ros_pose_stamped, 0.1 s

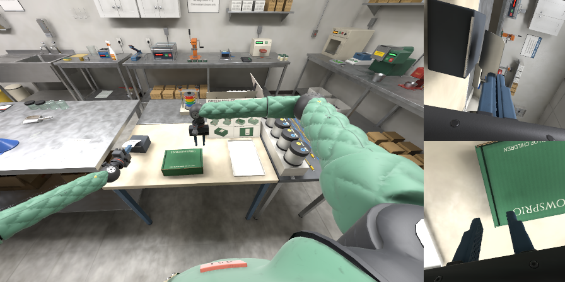R 751 -120 158, -14 3 -99, 20 98 0, 34. L 871 304 127, 95 -30 -9, 8 -3 100, 0. Base. Camera 144 -20 768, 69 -20 -69, -27 -96 0
right_pose: {position: {x: 0.7505, y: -0.1200, z: 0.1576}, orientation: {x: -0.098, y: -0.993, z: -0.006, w: 0.072}}
right_gripper: {position: 0.0345}
left_pose: {position: {x: 0.8707, y: 0.3042, z: 0.1268}, orientation: {x: 0.596, y: 0.436, z: 0.399, w: 0.544}}
left_gripper: {position: 0.0002}
base: {forward: 0.0000, left: 0.0000, turn_left: 0.000}

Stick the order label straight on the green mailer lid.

right_pose: {position: {x: 0.7504, y: -0.1200, z: 0.1577}, orientation: {x: -0.098, y: -0.993, z: -0.006, w: 0.072}}
left_pose: {position: {x: 0.8439, y: 0.2742, z: 0.1497}, orientation: {x: 0.594, y: 0.439, z: 0.401, w: 0.543}}
left_gripper: {position: 0.0000}
base: {forward: 0.0001, left: 0.0000, turn_left: 0.000}
